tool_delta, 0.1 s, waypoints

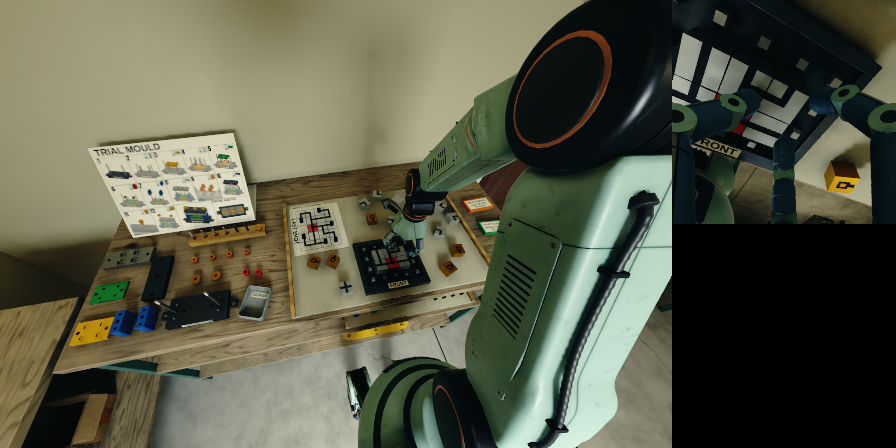R 200 606 368, 1 100 -1, 98 -1 18, 42, tips 0 -28 146, 25 14 146, -26 15 146. Base. Camera 682, 0 80 59, 100 0 0

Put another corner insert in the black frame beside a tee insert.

R522541496499501500507t500495500i504503500m496502500 B500500500
